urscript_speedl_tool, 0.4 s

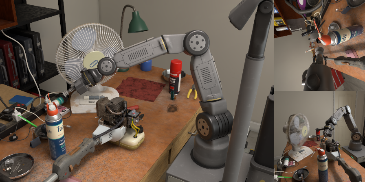R -273 583 1051, -84 48 -25, 41 86 30, 40. Base. Camera 868, 1 47 88, 100 -1 0

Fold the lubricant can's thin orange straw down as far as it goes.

speedl(in_tool([0.132, -0.067, 0.128, 0.18, -0.39, 0.00]), a=5)
rq_move(0)
set_base([0.000, 0.000, 0.000])
